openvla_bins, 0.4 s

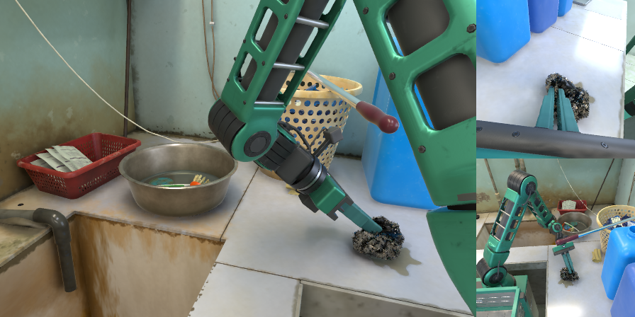R 262 134 671, 75 58 32, 10 38 -92, 7. Camera 402, 4 -93 -37

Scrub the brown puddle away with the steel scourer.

172 131 124 128 128 128 9
